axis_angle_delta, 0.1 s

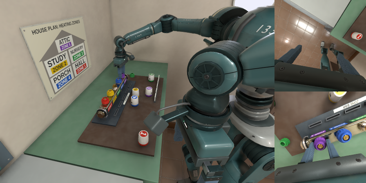R 529 -414 104, 0 0 -100, 41 91 0, 37. L 370 270 236, 0 0 -100, 0 -100 0, 110. Base. Camera 488 437 520, -6 -84 -54, -100 7 0

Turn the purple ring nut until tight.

right position: 0.0 0.1 0.0; rotation: 0.02 0.00 -1.00 27.5; gripper: 0.1
left position: 0.0 0.0 0.0
base: 0.0 0.0 0.0
